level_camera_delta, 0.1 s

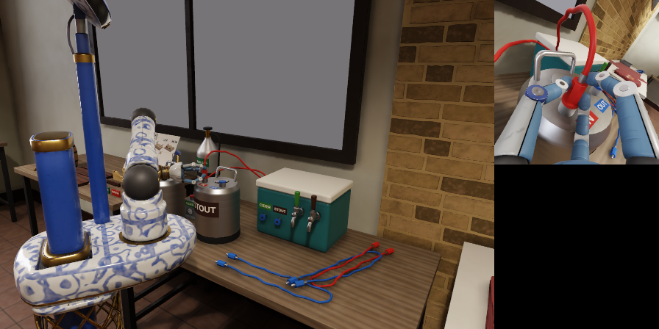R -195 450 1503, 100 0 8, 8 11 -99, 22, tips 0 -15 150, 22 9 148, -7 18 145. Base. Camera 752, 0 26 96, 100 -1 0

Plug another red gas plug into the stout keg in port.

R500495500485500500497t500538474i492482493m498472494 B500500500
